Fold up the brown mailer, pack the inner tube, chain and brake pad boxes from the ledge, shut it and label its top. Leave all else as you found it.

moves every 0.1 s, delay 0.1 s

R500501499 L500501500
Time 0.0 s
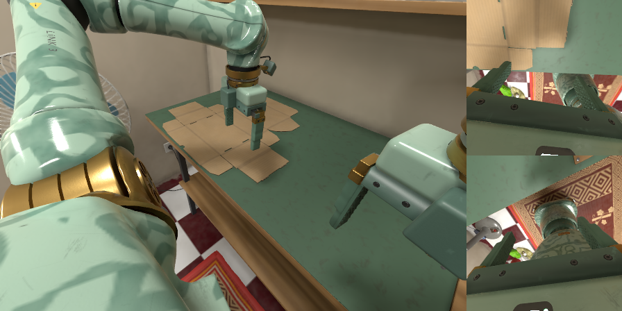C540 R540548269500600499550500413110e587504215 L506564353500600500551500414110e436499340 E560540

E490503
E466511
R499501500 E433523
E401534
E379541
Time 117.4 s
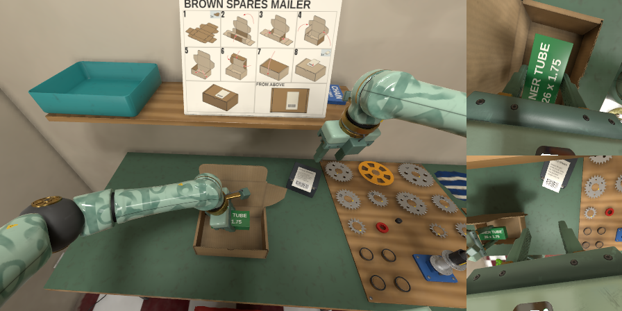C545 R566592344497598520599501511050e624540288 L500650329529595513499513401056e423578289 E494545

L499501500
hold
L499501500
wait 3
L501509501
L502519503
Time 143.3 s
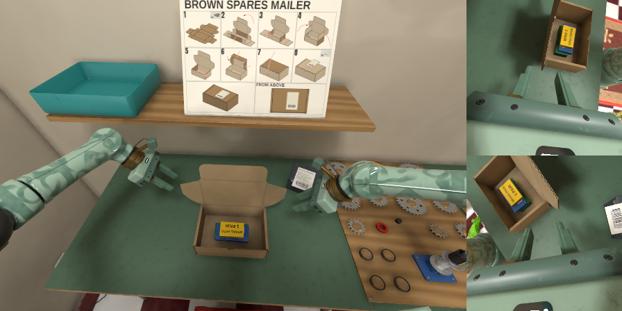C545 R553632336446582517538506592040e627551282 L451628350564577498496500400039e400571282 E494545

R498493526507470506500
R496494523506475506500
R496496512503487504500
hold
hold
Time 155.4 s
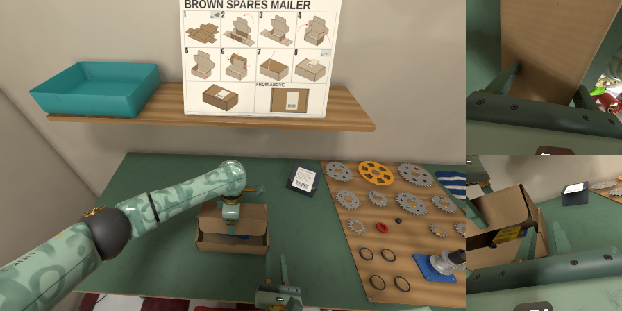C545 R534653301509510599600504491030e589609242 L500651330500600502494502400087e440586287 E494545

L499512496507500499503
R500501500 L499512495
L499511495
L499511495497500500500
L499510495494500500500
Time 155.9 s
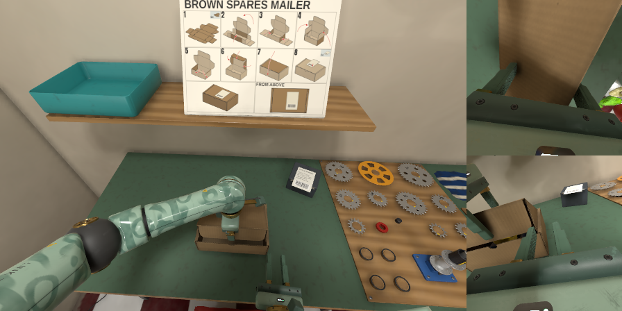C545 R534653301509510599600504491030e589609242 L500655328501599513494513401092e438589285 E494545

L499510496491501501500
L499508497491500501500
L500507498
L500507498496500500500
hold
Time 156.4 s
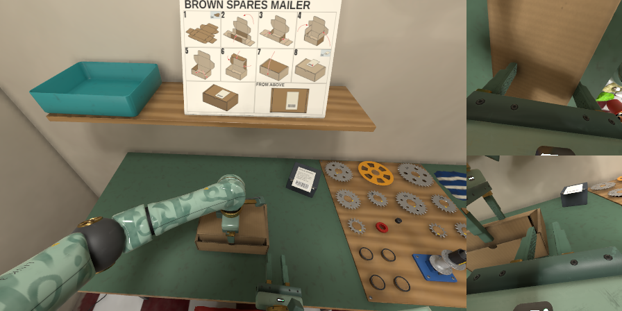C545 R534653301509510599600504491030e590609242 L500656327501600506494506400092e440588285 E494545

hold
hold
hold
R501502502
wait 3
L499507493496500500518
L499507488495500500500
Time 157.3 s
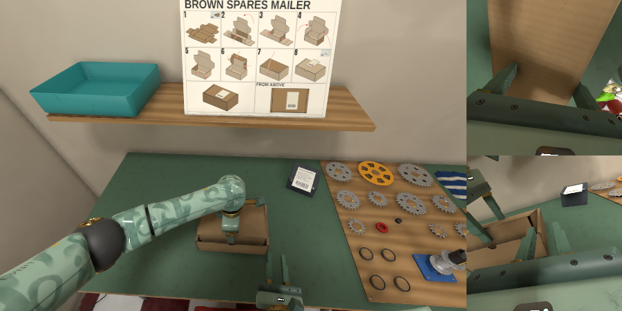C545 R534653301509510599600504491030e590609242 L500656327501600506494506400093e439589285 E494545

L499506491494500500500
L499505495494500500500
L499507497495500500500
L500509497495500500500
L500510498
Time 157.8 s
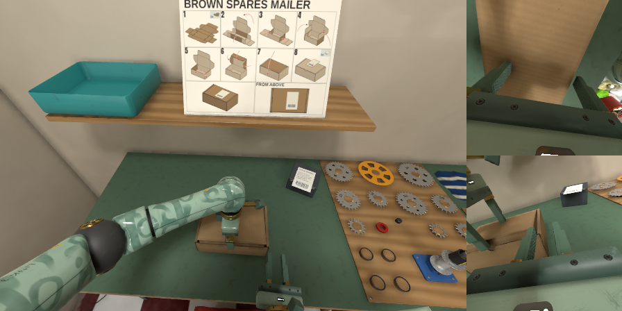C545 R534653301509510599600504491030e590609242 L500659324500600500494500400110e441589284 E494545

L500509498
L499509498
L499508498
hold
hold
